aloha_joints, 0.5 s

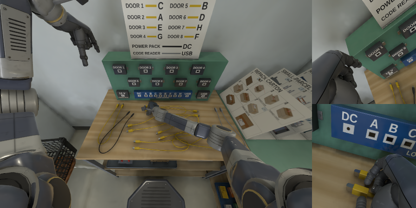R joints 11 51 -85 62 7 -34 94, 622 72 6, 20 46 -86, 98 -7 19, 12, tips 17 28 107, 17 66 108, 6 43 74, -10 40 66, -21 39 60. L joints 39 98 -35 81 61 -115 27, 526 255 470, 0 0 -100, -100 0 0, 72, tips 15 12 123, 15 -106 124, 6 -44 74, -10 -41 67, -21 -39 60. Torso joints 606. Base. Head 0 48. Camera 114 2 646, 67 0 -74, 1 -100 0
[0.674, 1.705, -0.603, 1.415, 1.072, -2.013, 0.470, 0.75, 0.015, 0.012, 0.123, 0.015, -0.106, 0.124, 0.006, -0.044, 0.074, -0.010, -0.041, 0.067, -0.021, -0.039, 0.060, 0.200, 0.894, -1.487, 1.082, 0.114, -0.598, 1.636, 0.12, 0.017, 0.028, 0.107, 0.017, 0.066, 0.108, 0.006, 0.043, 0.074, -0.010, 0.040, 0.066, -0.021, 0.039, 0.060, 0.606, 0.000, 0.000, 0.000, 0.006, 0.834]

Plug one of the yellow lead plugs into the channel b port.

[0.673, 1.706, -0.603, 1.411, 1.071, -2.013, 0.468, 0.75, 0.015, 0.012, 0.123, 0.016, -0.106, 0.124, 0.006, -0.044, 0.074, -0.010, -0.041, 0.067, -0.021, -0.039, 0.059, 0.192, 0.885, -1.487, 1.060, 0.096, -0.581, 1.649, 0.12, 0.017, 0.028, 0.106, 0.017, 0.066, 0.108, 0.006, 0.044, 0.074, -0.010, 0.040, 0.066, -0.021, 0.039, 0.060, 0.605, 0.000, 0.000, 0.000, 0.006, 0.834]
